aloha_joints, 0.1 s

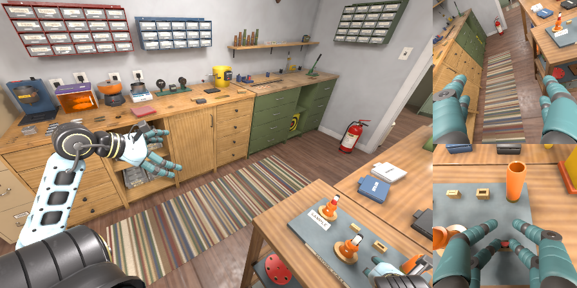R joints 15 25 -33 119 -6 -94 148, 510 -204 915, 61 -26 -75, -40 -92 0, 21, tips 19 -18 131, 19 19 131, -19 13 133, -19 -13 133. L joints -24 35 68 140 -96 87 -126, 368 412 1132, 81 -20 -55, -44 -83 -35, 112, tips 19 66 131, 19 -66 131, -19 -66 131, -19 66 131. Torso joints 728. Base. Camera 123 53 1446, 67 49 -57, 59 -81 0
[-0.420, 0.614, 1.185, 2.446, -1.678, 1.512, -2.194, 1.00, 0.019, 0.066, 0.131, 0.019, -0.066, 0.131, -0.019, -0.066, 0.131, -0.019, 0.066, 0.131, 0.261, 0.437, -0.580, 2.073, -0.108, -1.648, 2.581, 0.19, 0.019, -0.018, 0.131, 0.019, 0.019, 0.131, -0.019, 0.013, 0.133, -0.019, -0.013, 0.133, 0.728, 0.000, 0.000, 0.000]

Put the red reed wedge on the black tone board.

[-0.420, 0.615, 1.185, 2.446, -1.678, 1.512, -2.193, 1.00, 0.019, 0.066, 0.131, 0.019, -0.066, 0.131, -0.019, -0.066, 0.131, -0.019, 0.066, 0.131, 0.268, 0.437, -0.577, 2.082, -0.102, -1.663, 2.576, 0.18, 0.019, -0.018, 0.131, 0.019, 0.018, 0.131, -0.019, -0.003, 0.127, -0.019, 0.003, 0.127, 0.728, 0.000, 0.000, 0.000]
